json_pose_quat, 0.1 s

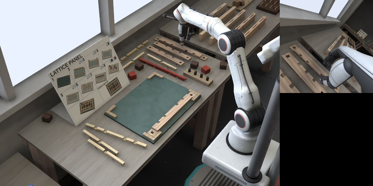R 678 -392 83, 1 0 -100, 20 -98 0, 46, tips 21 33 176, 34 100 178, 9 100 178, -14 57 93, -31 56 84. Base. Camera -272 1230 1318, 47 -58 -67, -78 -62 0
{"arm": {"position": [0.678, -0.392, 0.083], "rotation": [0.000, -0.995, -0.101, -0.004], "gripper": 0.046, "thumb": [0.021, 0.033, 0.176], "index": [0.034, 0.100, 0.178], "middle": [0.009, 0.100, 0.178], "ring": [-0.014, 0.057, 0.093], "little": [-0.031, 0.056, 0.084]}, "base": [0.000, 0.000, 0.000]}

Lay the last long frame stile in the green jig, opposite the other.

{"arm": {"position": [0.704, -0.406, 0.072], "rotation": [-0.003, -0.999, -0.038, -0.002], "little": [-0.030, 0.056, 0.084]}}
